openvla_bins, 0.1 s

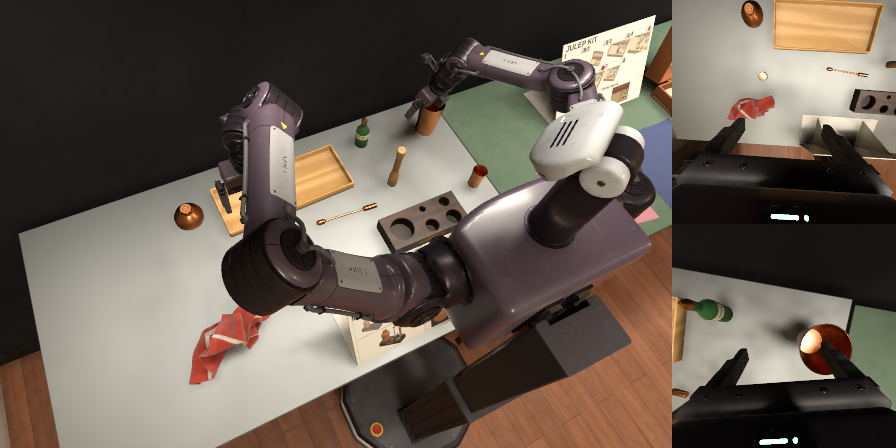R 270 -371 1478, -25 25 93, 75 -55 35, 104. L -164 -56 956, -6 47 88, 90 -35 25, 110. Base. Camera 1260, 6 -47 -88

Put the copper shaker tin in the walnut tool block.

138 120 133 128 128 128 241 128 128 128 128 128 128 255 128 128 128
